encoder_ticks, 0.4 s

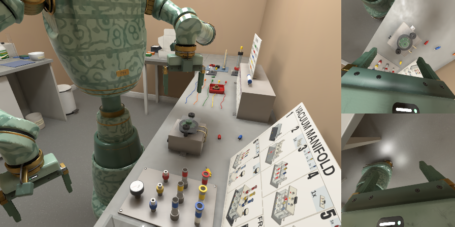R joints 26 58 -51 89 82 -81 48, 375 -407 837, 0 0 -100, 0 -100 0, 110. L joints 66 21 -70 100 112 -128 -97, 426 68 1040, 0 0 -100, 57 82 -1, 110. Torso joints 446. Base. Camera 831 -399 1282, -62 62 -48, 70 71 2
2345,2713,1466,3063,2984,1128,2597,110,2795,2290,1251,3183,3325,589,941,110,446,0,0,2048

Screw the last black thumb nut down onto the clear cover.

done
